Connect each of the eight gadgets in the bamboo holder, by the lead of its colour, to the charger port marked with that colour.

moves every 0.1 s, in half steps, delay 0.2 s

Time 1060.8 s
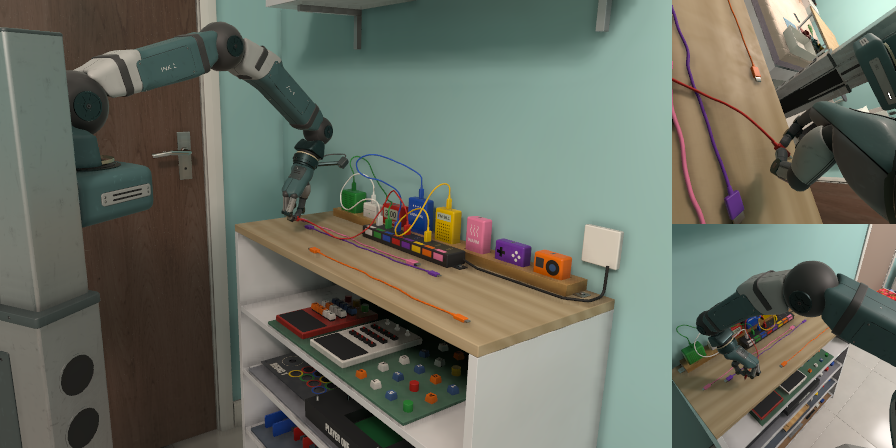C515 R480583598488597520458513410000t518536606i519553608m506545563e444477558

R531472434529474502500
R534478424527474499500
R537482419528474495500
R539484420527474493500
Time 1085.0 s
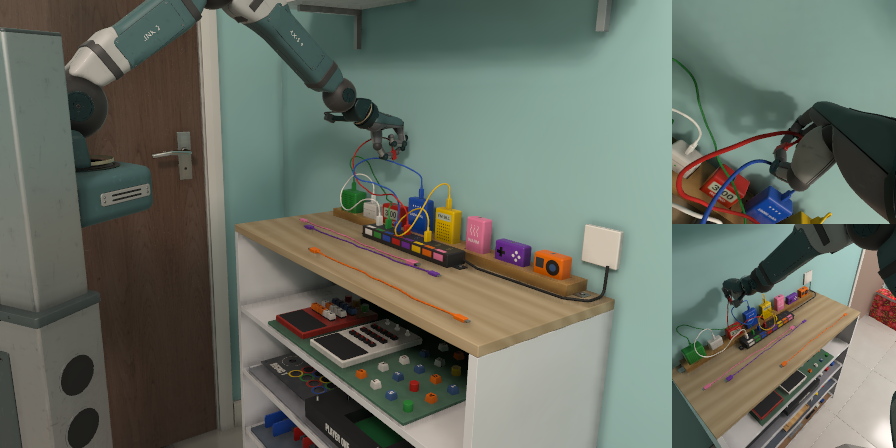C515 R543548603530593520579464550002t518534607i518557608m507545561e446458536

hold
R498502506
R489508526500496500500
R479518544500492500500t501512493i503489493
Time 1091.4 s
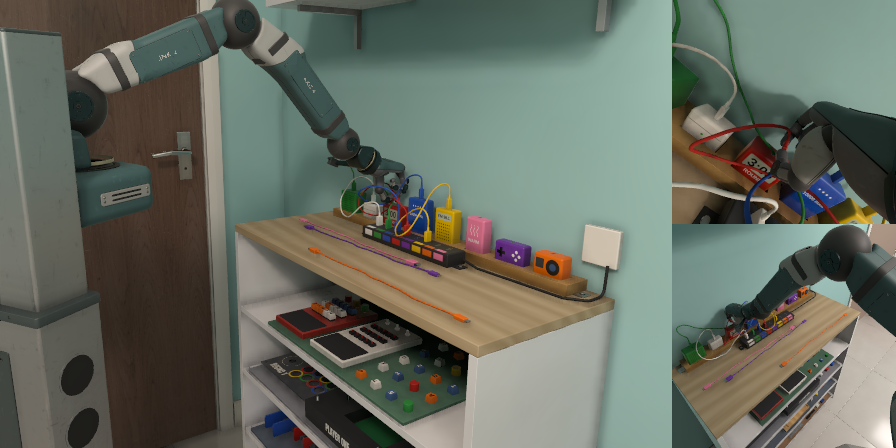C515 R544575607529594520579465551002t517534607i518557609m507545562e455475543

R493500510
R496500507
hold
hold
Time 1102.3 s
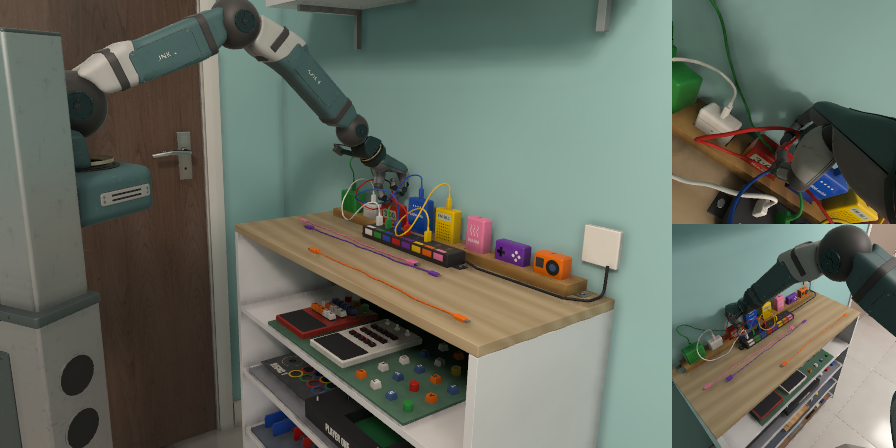C515 R543576605511599512585485550002t517535607i519557609m507545562e456475543

R501502498t501506498
hold
hold
Rt501512494i502488493m500499502
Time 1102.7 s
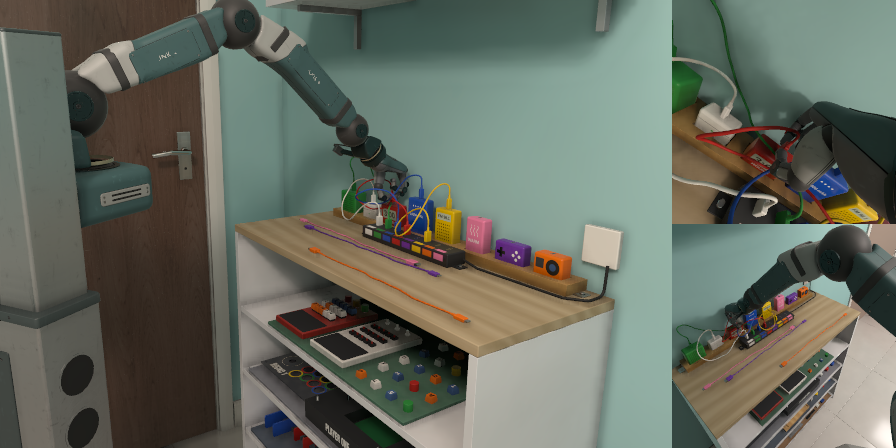C515 R543576605511599512585485550002t517534607i519557609m507545563e456475543

Rt502521488i504480487
Rt504528480i506474479
Rm500500499
Ri506473478
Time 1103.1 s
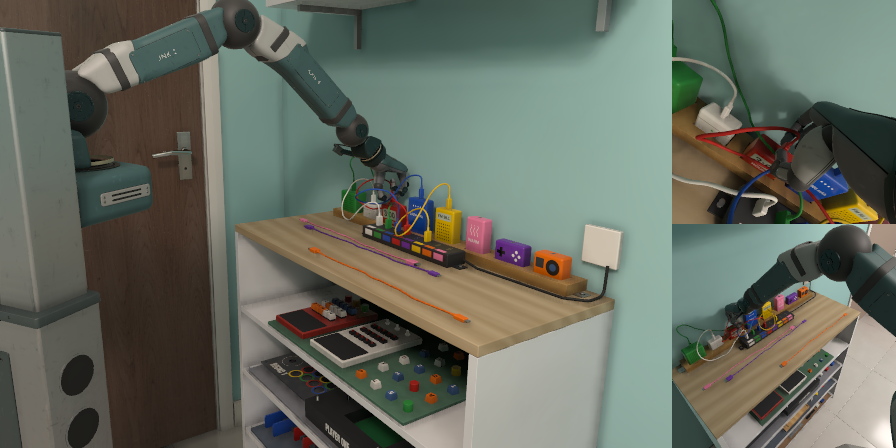C515 R542576605511599512585485550001t517535607i518557609m507544565e456475543

Ri506473478m500501498
R500500500t504528480
R500498500
R502496501
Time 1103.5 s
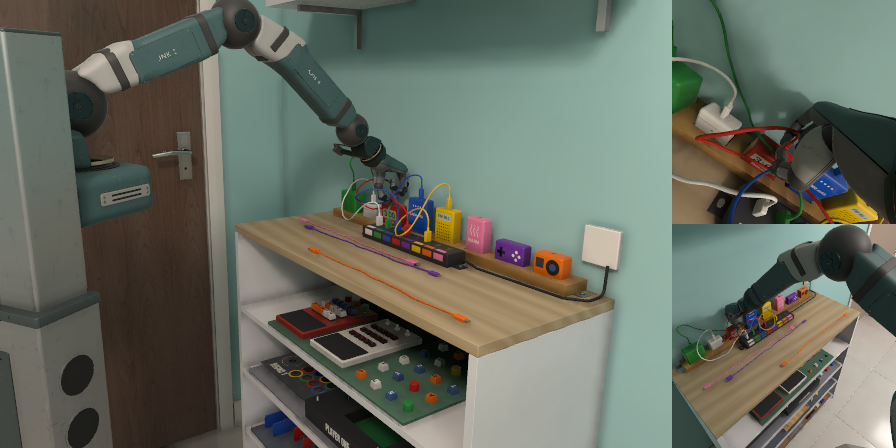C515 R542576605511599512585485550001t517535607i519558609m507545563e455475543

R502496499t504526481i506474479
R501494498t504523484i505477482m500500499
R500494500t504519488i504480486m500501497
Rt503515491i503483489m500501498
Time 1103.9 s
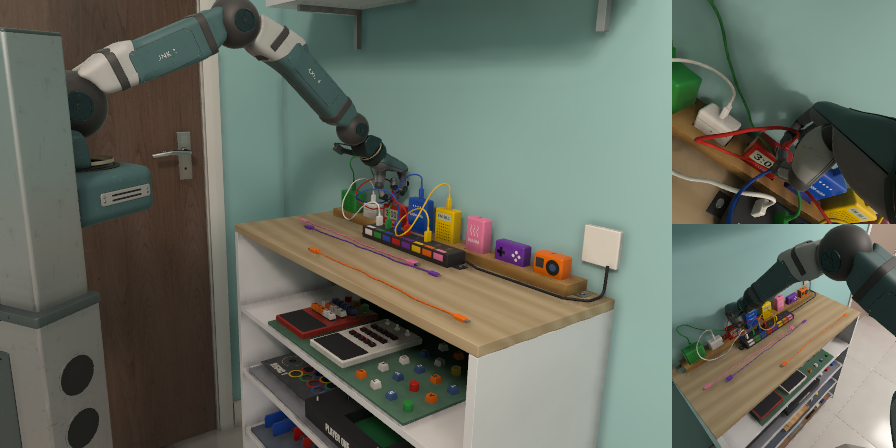C515 R543575605511599512585485550001t516535607i518558610m507545563e455474543

Rt503514492i503484490
R500500500m500499501
hold
hold
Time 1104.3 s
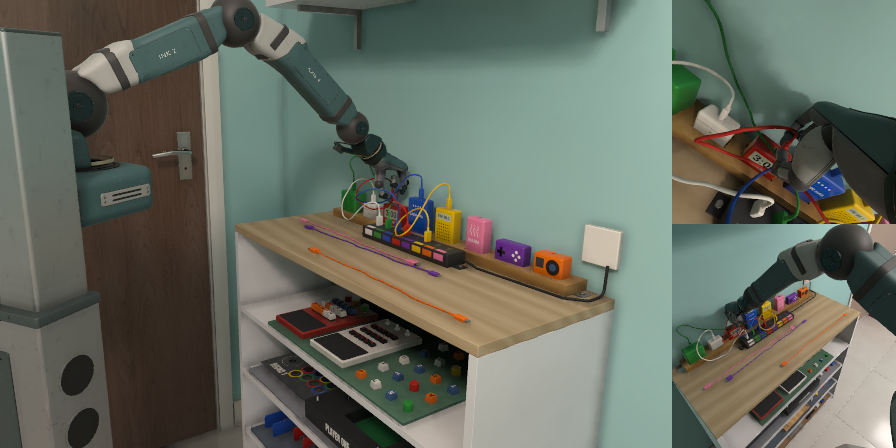C515 R543574605511599512585485550002t517535607i519557610m507546561e455474543

hold
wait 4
R500500500501500498500
R501500502510504493500
R505502505518508486500
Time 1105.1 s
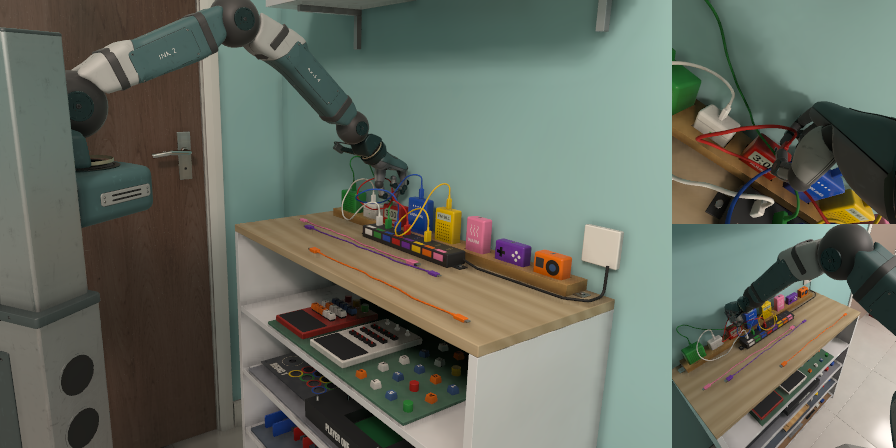C515 R543574605511599512585484550001t517535607i519557610m507545562e455474543

R505504505523508484500
R505504505521508483500
R503502503513504489500
hold
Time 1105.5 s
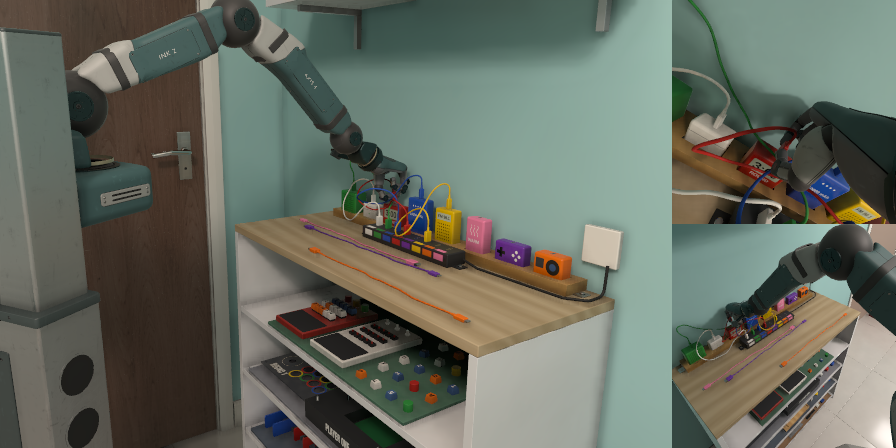C515 R544575607523594526585468542001t517535607i519557610m507545562e455475543

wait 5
R500502500
R500504500
R500504500499498498500
R498504499
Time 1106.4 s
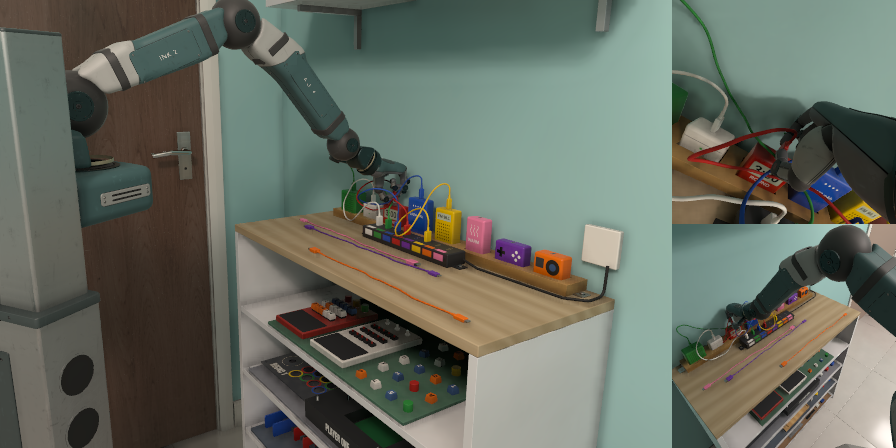C515 R544575607524593527585466540001t517535607i519557610m507545562e456475543

R498506499499498498500
hold
hold
R500504500t503518490i504482488m500500501
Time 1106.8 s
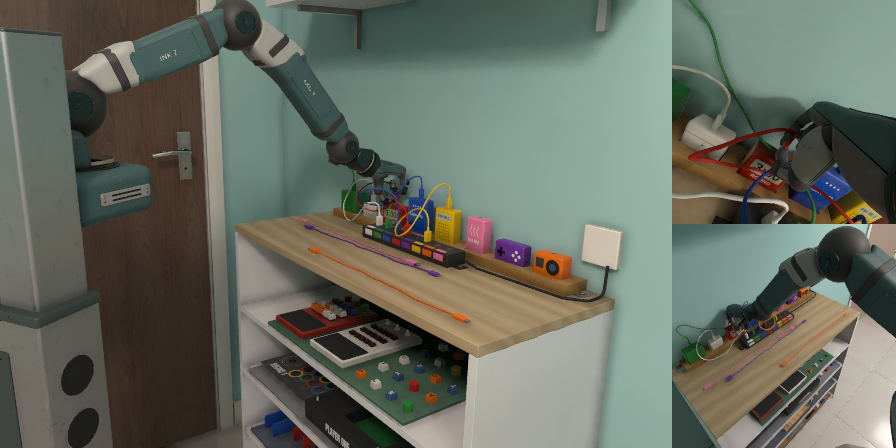C515 R544576607526593527584465542001t517535607i519557610m507545562e456476543

Rt503520488i504480486
Rt504523485i505477483
Rt504525483i506476481
Rt505527481i507474478
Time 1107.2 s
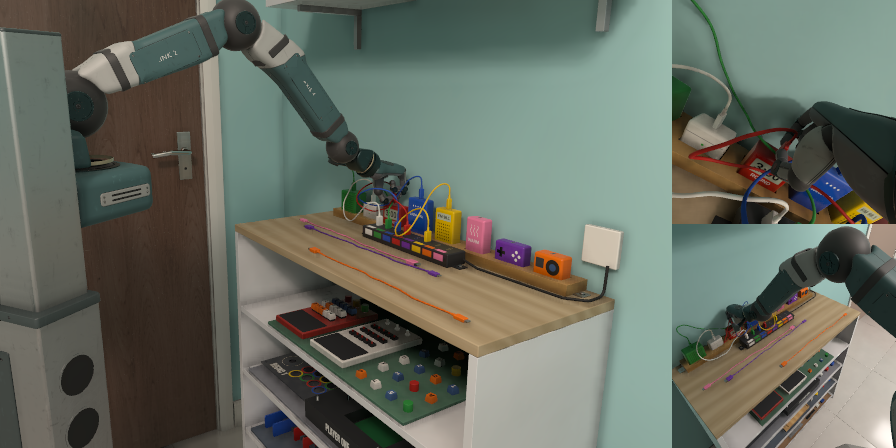C515 R544576607526593527584465542001t517535607i518558610m507545562e456476543

Rt505528480i507473477
hold
R500504500498500501500
R500502500496500505500
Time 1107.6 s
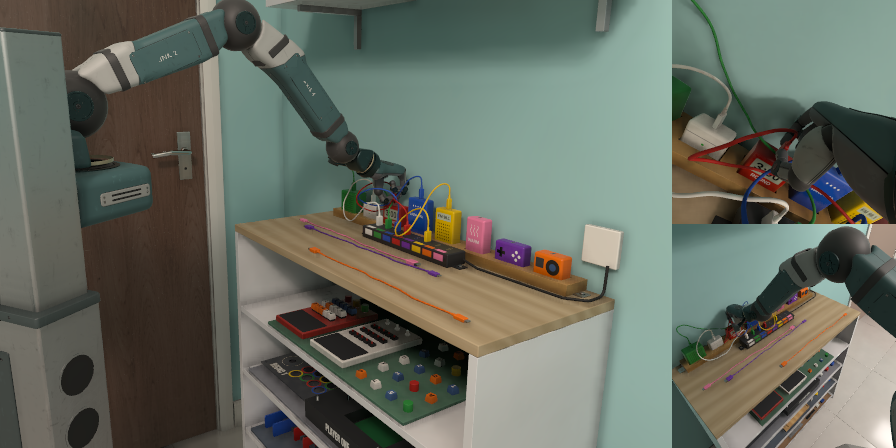C515 R544576607526593527584465542001t516535607i518558610m507545562e456476543

R498502499493500509500
R497502497493500510500
R497502497492500512500
R499504498492500512500
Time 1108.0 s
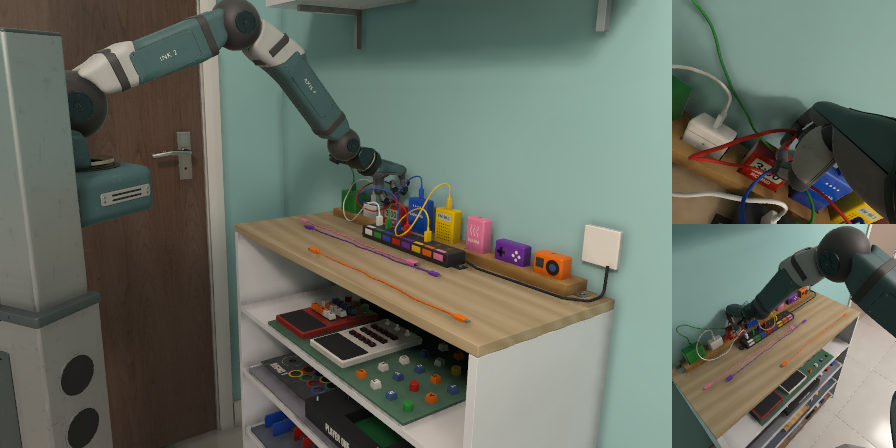C515 R544576607522595524585470543001t516535607i518558610m507545562e456475543

R499504498493500510500
R497504497493500509500
R497504497496500507500
R497506497496500507500
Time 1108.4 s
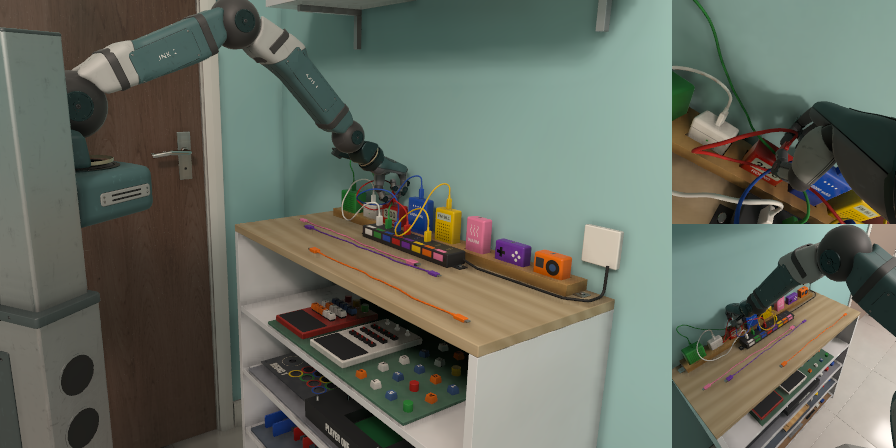C515 R543576606515597519587478544001t516535607i518558610m507545562e456475543

R497506497496500505500
hold
hold
hold
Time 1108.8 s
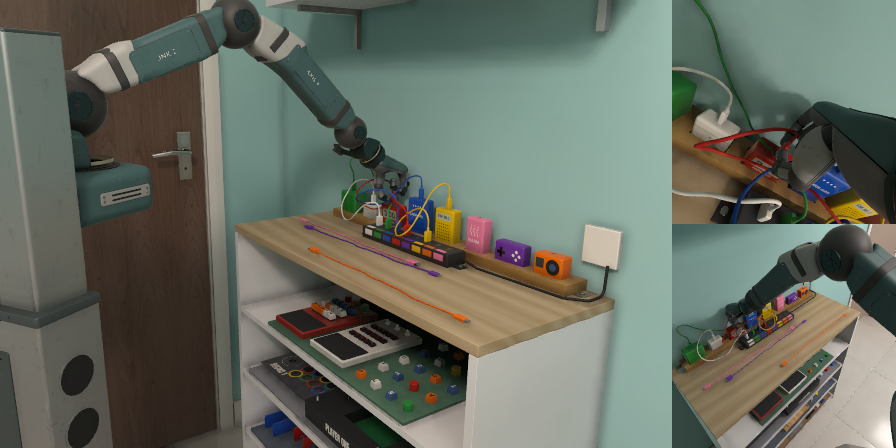C515 R543575606511598517588482545001t516535607i518558610m507545562e455475543

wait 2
Rt505525482i506475480
Rt504521486i505478484m500500499
R500504500t503518489i504481487
Rt503514493i503485491
R501504498t502511494i502487492
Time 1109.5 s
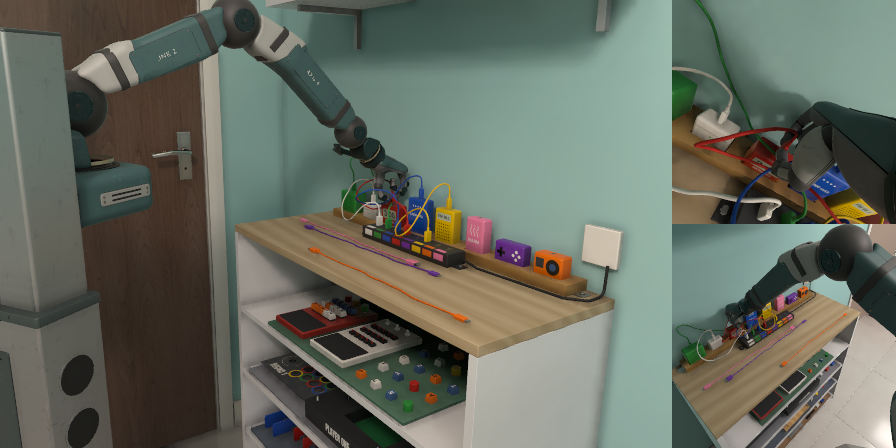C515 R543575606511598517588483545001t517535607i518558610m507545562e455475543

Rt502510495i502488493m500500501
R501504498t502509496i501489494
R501504498499500502500i498491494
Rt502508496i501491495
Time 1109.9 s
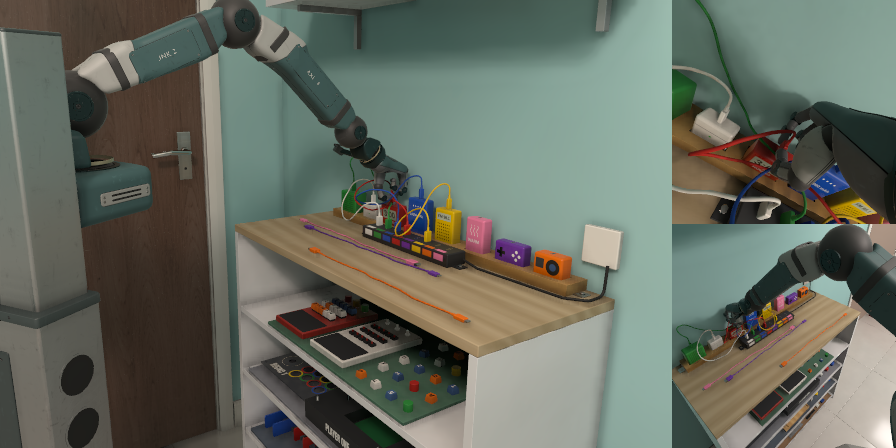C515 R543576606511598517588483545001t517535607i519557610m507545562e456475543

R501504496t501508496
hold
hold
Rt501507497
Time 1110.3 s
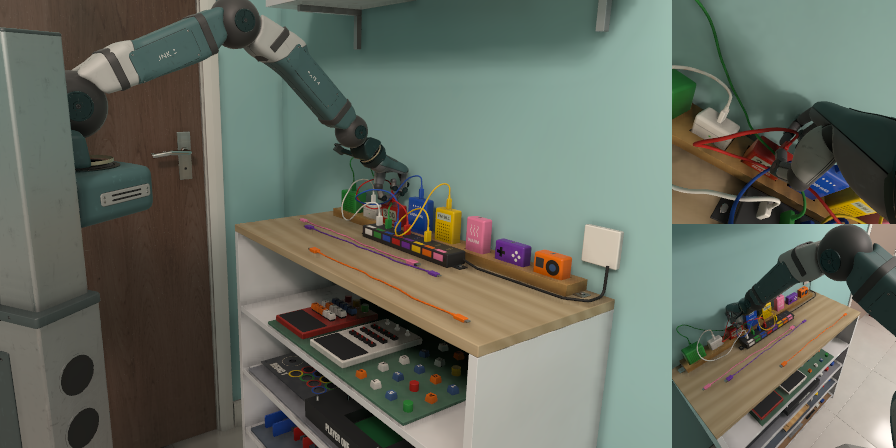C515 R543576606510598516588483545002t518535607i520557609m507545563e456475543

hold
Ri500492496
hold
hold
hold
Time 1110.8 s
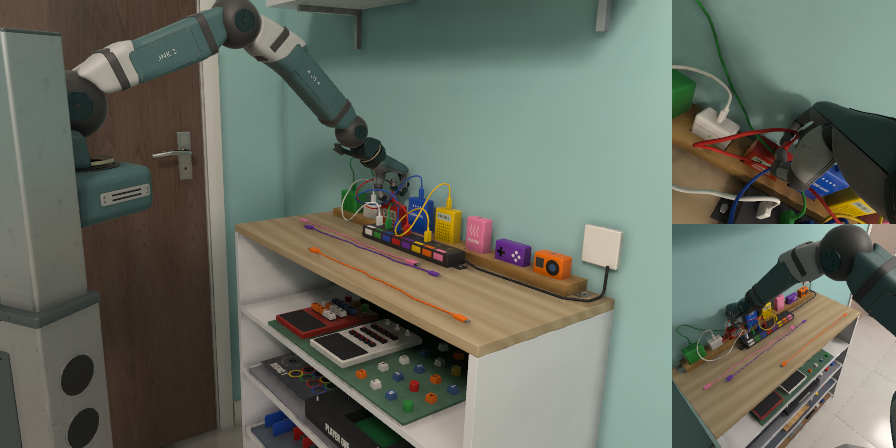C515 R543576605510598516588483545002t518535607i519557609m507545563e456475543

hold
hold
hold
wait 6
Rt501514493i503486492m500500502
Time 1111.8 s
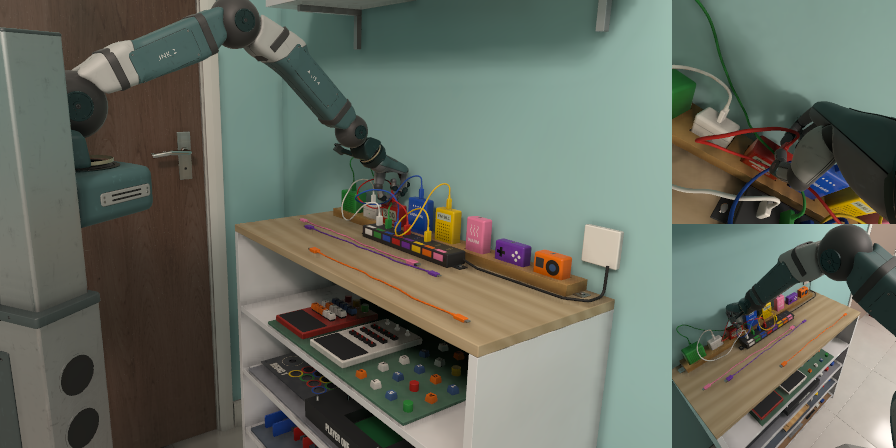C515 R543576605510598516588483545002t518534607i518557609m507545563e456475543

Rt503522486i505479485m500499502
Rt504528480i507473478
Rm500500499
R501504498
R501506498
hold
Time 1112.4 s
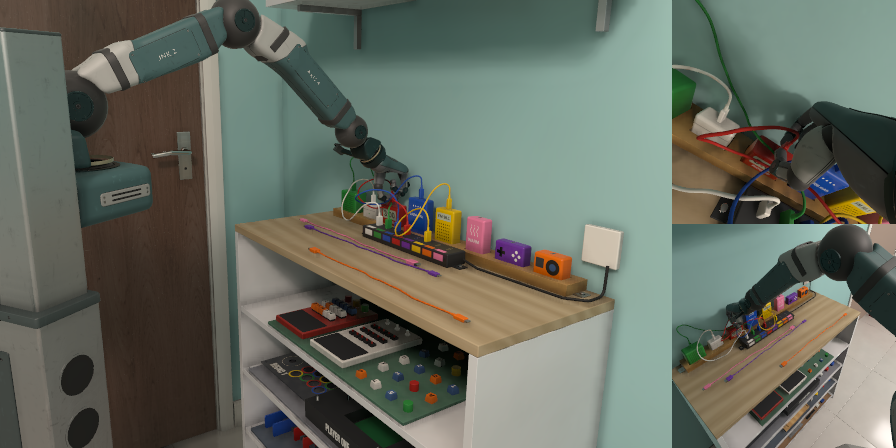C515 R543576605510598516588483545001t518535607i518557609m507545563e456475543

R501508498
hold
hold
R501510498
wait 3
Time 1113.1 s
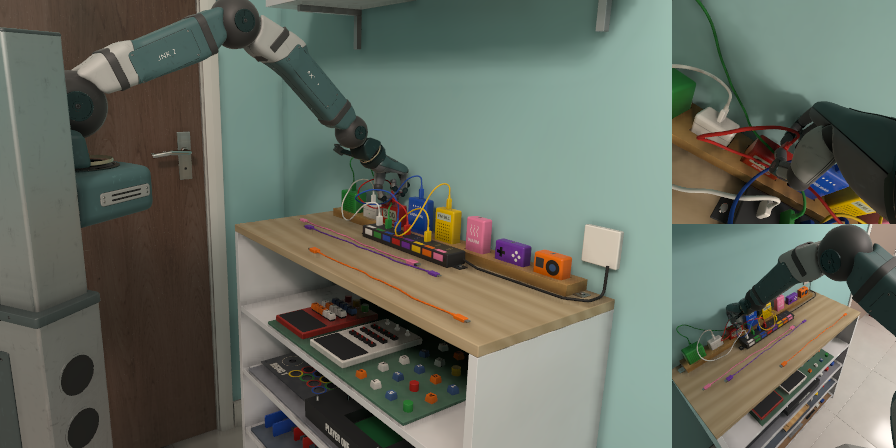C515 R543576605510598516588483545001t518535607i518557609m507545563e456475543

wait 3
Rt503525483i506475481
Rt502522486i505478485m500501499
R501508498t501518489i504482488
Rt501514492i503485491
R500506500t501512493i503487492
Rt500511494i502488493
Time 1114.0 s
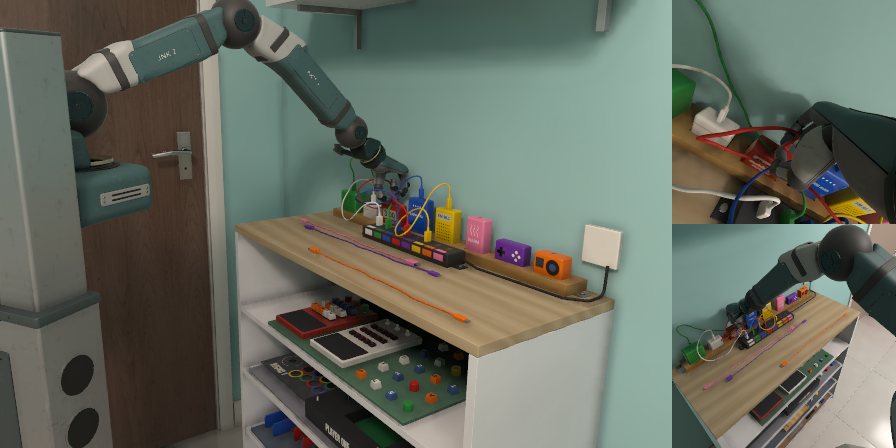C515 R543576605510598516588483545002t518535607i518557609m507546562e456475543

R500504500498498501500t500510495i502489494
Rm500499500
R500504500496496499500t500509496i502490495
R501504498497496497500
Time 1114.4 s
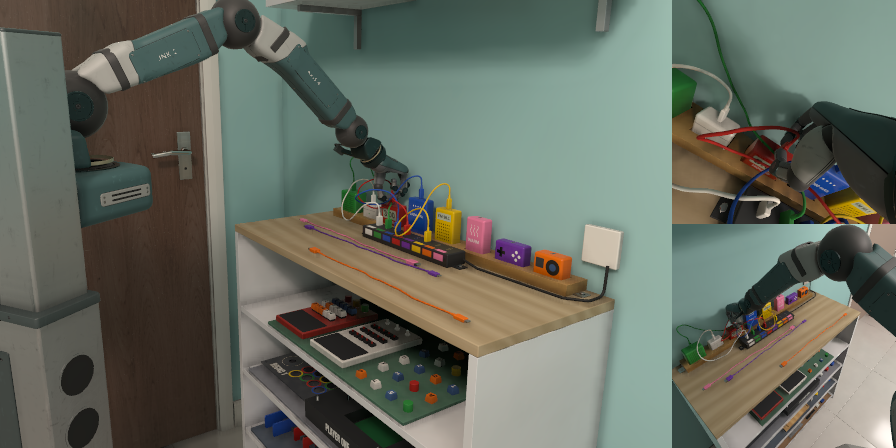C515 R543576606510598515588484545002t518534607i518557609m507546562e456475543

R501504498497496497500i502491495
R501504498494496498500
R500504500494494498500
hold
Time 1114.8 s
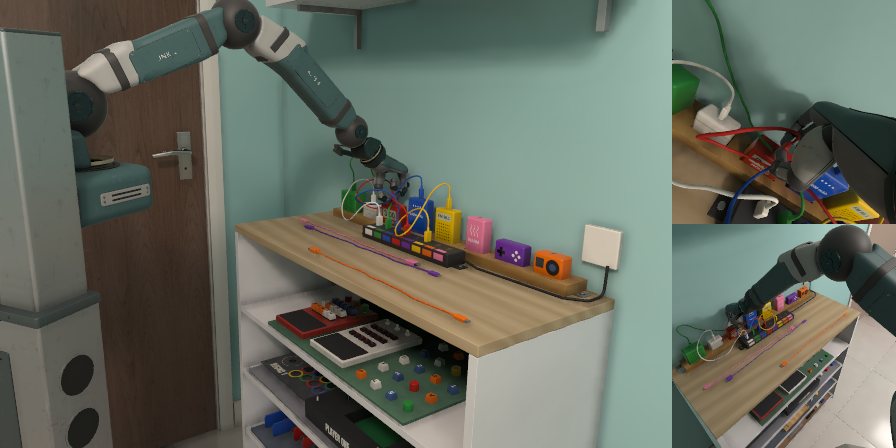C515 R543576605511599513586484549002t518534607i519557609m507545562e456475543

R501504498498498499500
Rt500508496
hold
hold
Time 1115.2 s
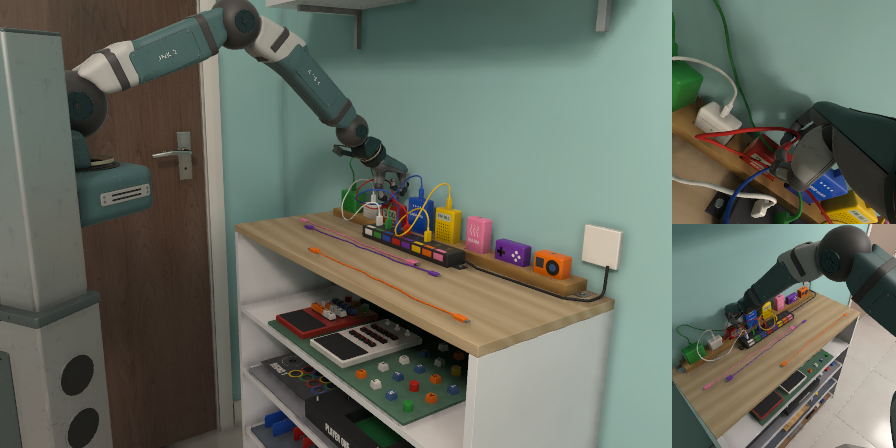C515 R543576605512599511585484551002t518534607i519557609m507545562e456475543

hold
Rt501515493i502486492m500500502
Rt503523486i505478485
Rt504529480i506474478
Ri505473478
R501506498m500500499
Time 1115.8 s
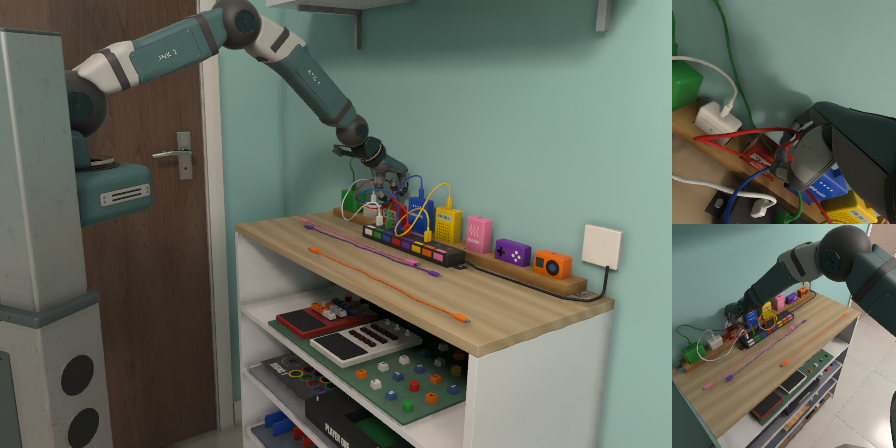C515 R543576605512599511585484551001t518535607i519557609m507545564e456475543

hold
R501508498
hold
R499510498
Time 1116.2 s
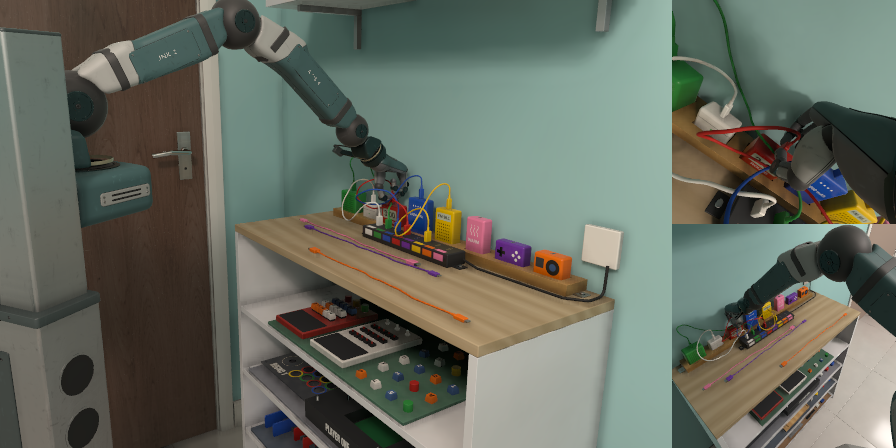C515 R543576605512599511585484551001t518535607i519557609m507545563e456475543

hold
R499510496
R501512496
hold
hold
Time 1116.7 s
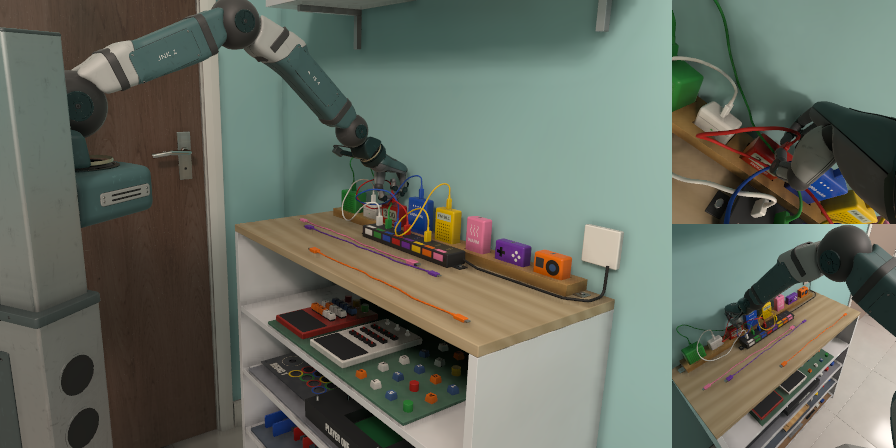C515 R543576605512599512585484551001t518535607i519558609m507545563e456475543

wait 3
R499514498
hold
R497516495
R497518495
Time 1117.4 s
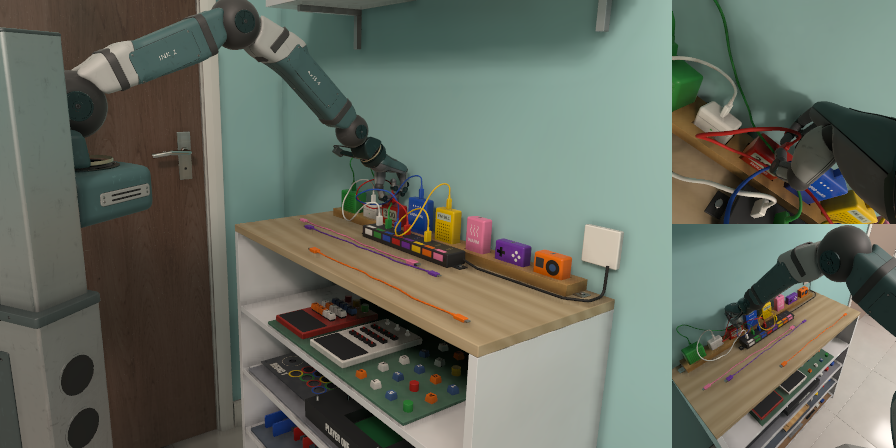C515 R543576605512599512585483551001t518535607i519558609m507545563e456475543

R499520498
R499522498
R497524497
R497526495
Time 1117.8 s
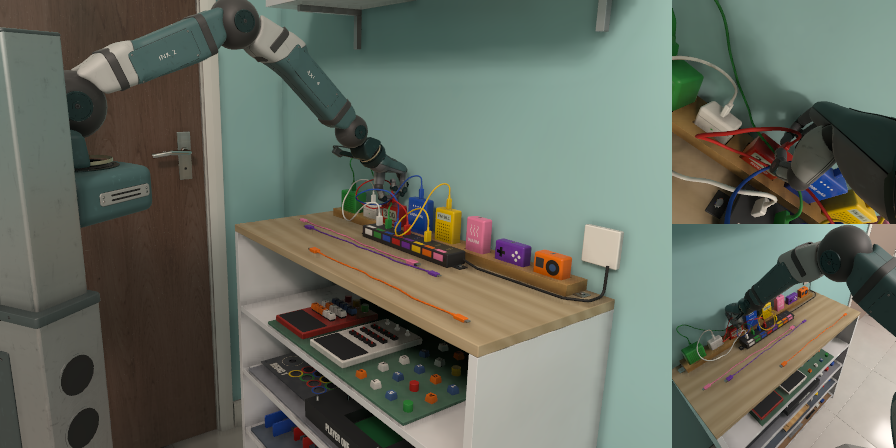C515 R543576605513598512585483551001t518535607i519558609m507545563e456476543

hold
hold
hold
hold
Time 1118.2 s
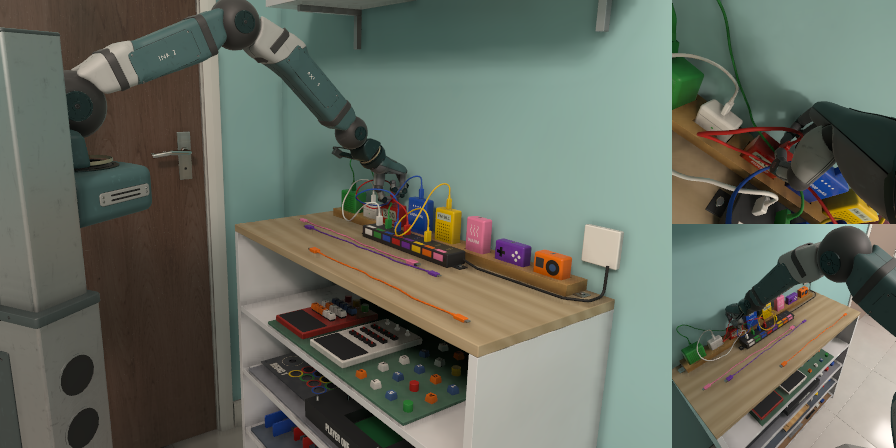C515 R543577605512599512585483551001t518535607i519558609m507545563e456476543

hold
hold
hold
hold
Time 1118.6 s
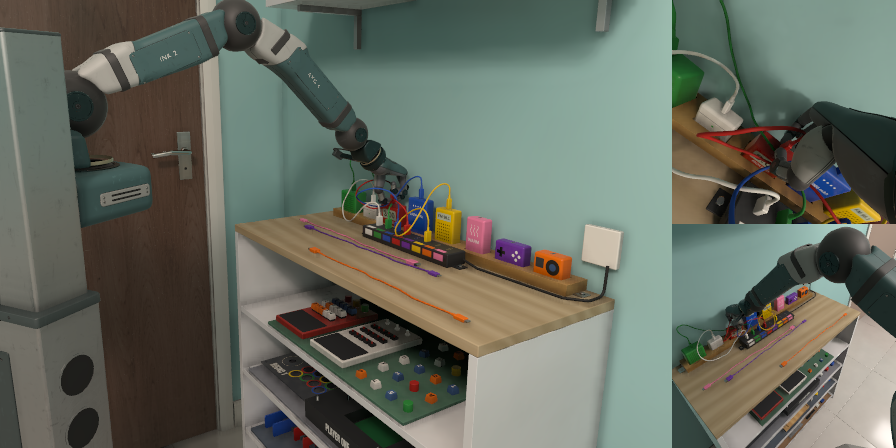C515 R543578605512599512585483551001t519535607i519558610m507545563e456476543

hold
hold
hold
hold
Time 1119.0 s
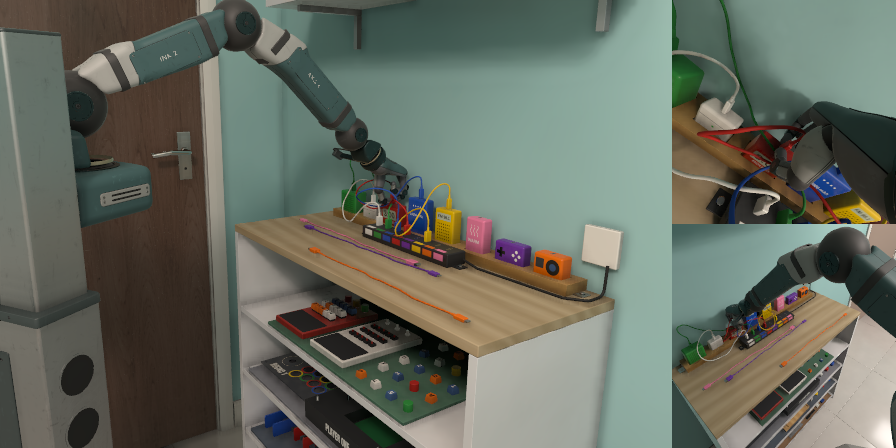C515 R543578605512599512585483551001t519535607i519558610m507545563e456476543

hold
hold
hold
hold
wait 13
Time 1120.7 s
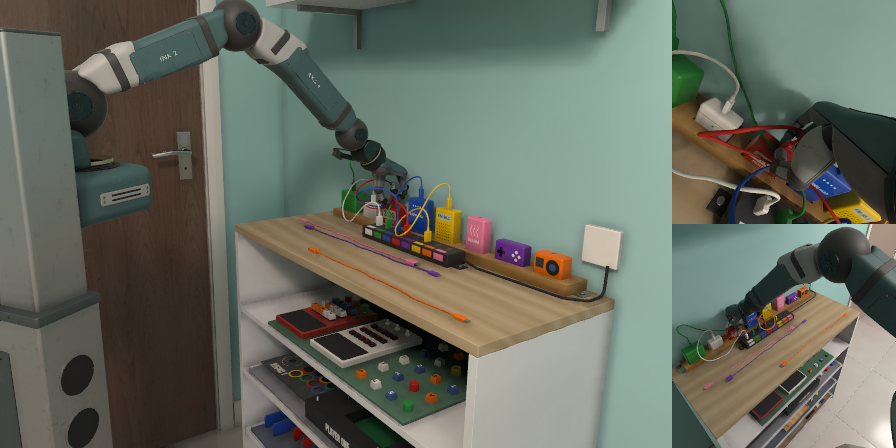C515 R543578605512599512585483551001t519535607i519558610m507545563e456476543

hold
hold
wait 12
R496512499
hold
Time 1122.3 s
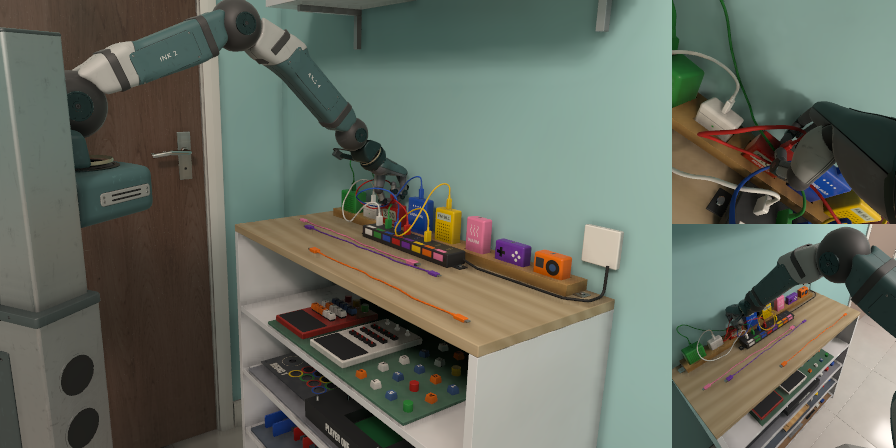C515 R543578605512599512585484551001t519535607i518558610m507545563e456476543

hold
hold
R498512499498498499500
R498510499496496499500
R498508499494494500500
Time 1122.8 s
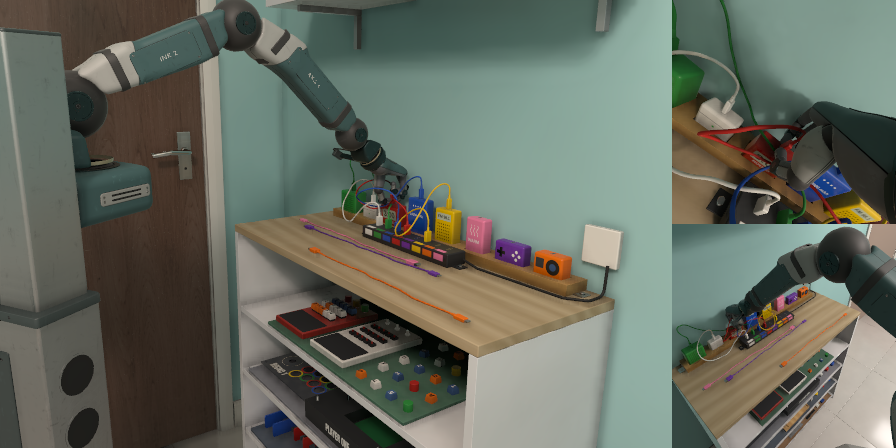C515 R543578605513599511584483551001t519535607i518558610m507545563e456476543

R500508500494494500500
R500508500494496498500
R500506500496496499500
hold
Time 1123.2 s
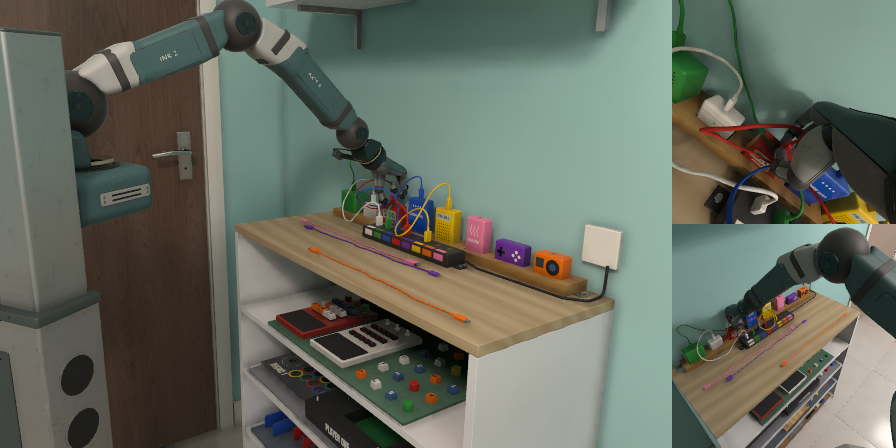C515 R543578605513599508582485555001t519535607i518558610m507545563e456476543

hold
hold
R500506500
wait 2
R500510500
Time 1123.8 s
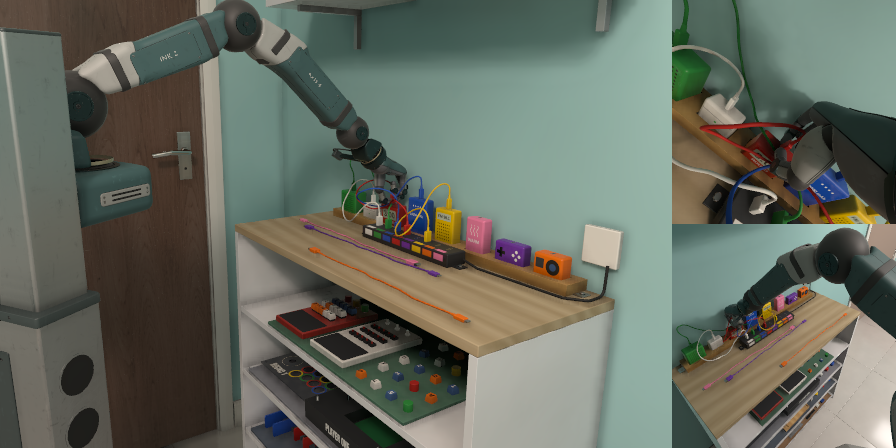C515 R543578605513599507582485556001t519535607i518558610m507545563e456477543

R498514499
R498518499
R498520499
R498524499
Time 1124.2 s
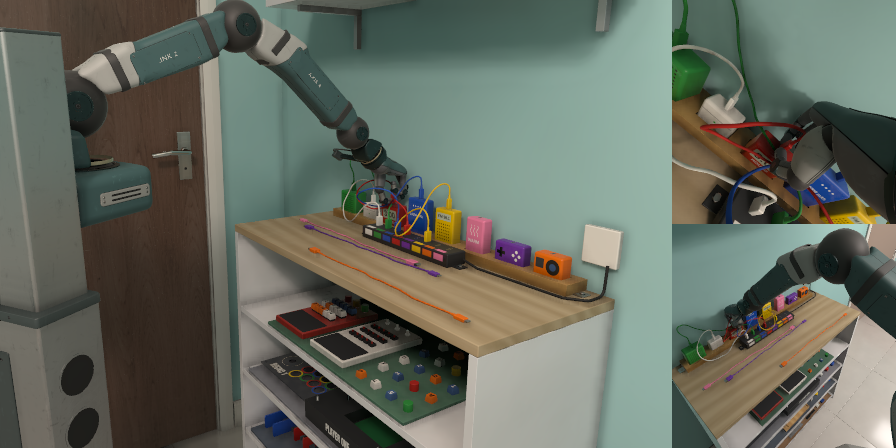C515 R543578605514599508582484556001t519536607i518558610m507545563e456477544

R497528497
hold
hold
hold
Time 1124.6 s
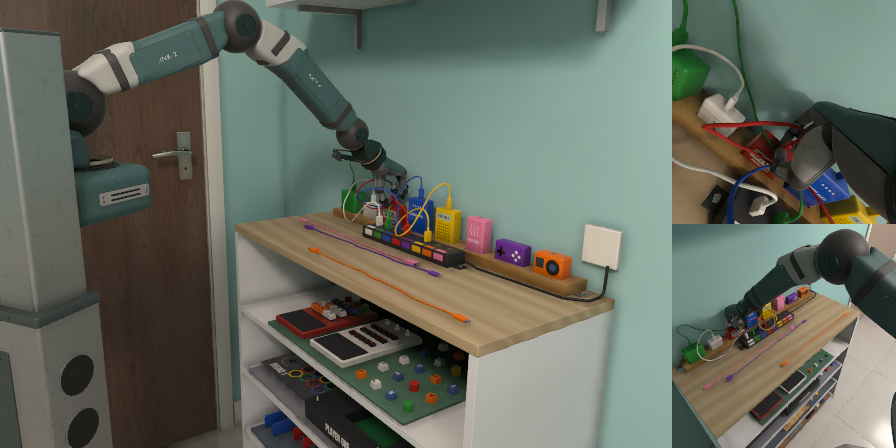C515 R543578605514599508582484556000t518536606i519558609m507545563e456477544

hold
hold
hold
hold
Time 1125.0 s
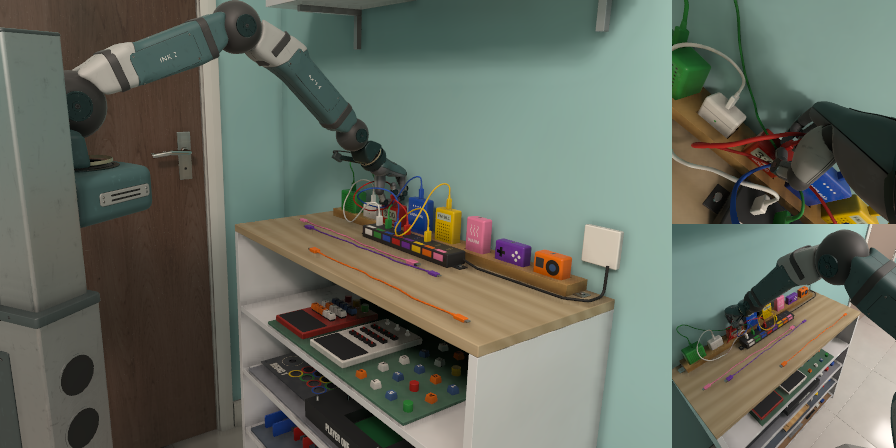C515 R543578605514599508582484555000t518536606i519557608m507545563e456477544

R498518499
R498514499
R498510499
R498506499
R498502499
R500500500
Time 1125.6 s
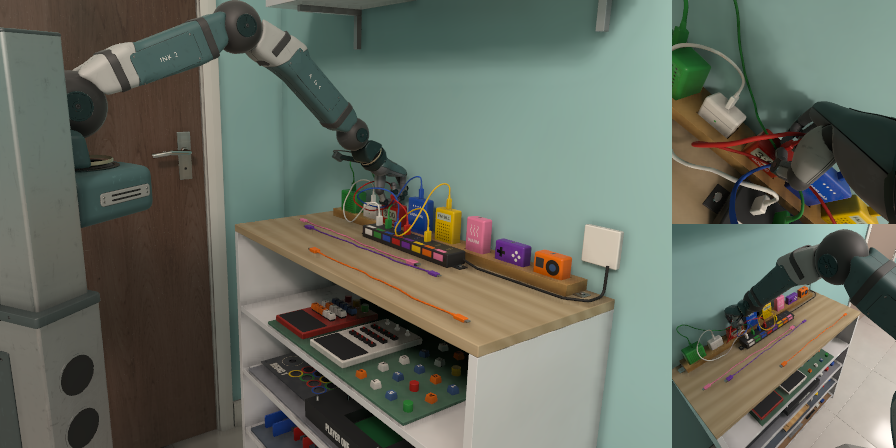C515 R543578605513599508582485556000t518536606i519557608m507545563e456477544

R500500500
R500498500t504526481i506475480
Rt503522485i505478484m500501498
R500496500t502519488i504481487
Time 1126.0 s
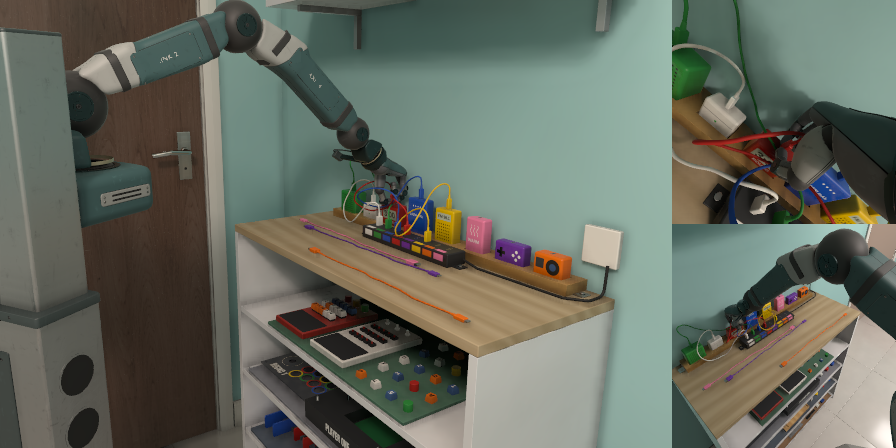C515 R543578605513599507582485556000t518536607i519557609m507545563e456477543

Rt502515491i503484490m500501498
Rt502514492i503485491
Rm500500501
hold
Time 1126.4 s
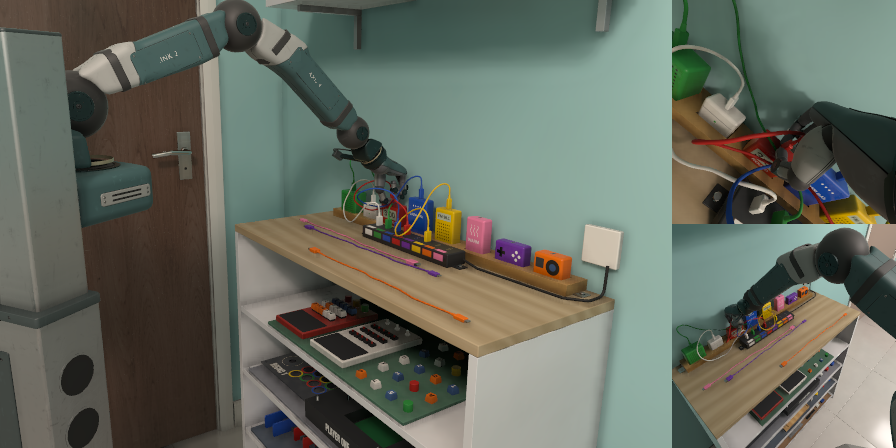C515 R543578605513599507582485556001t517536607i519557609m507546561e456476543

hold
Rm500499501
Rt502517490i503483489
Rt503519488i504481487
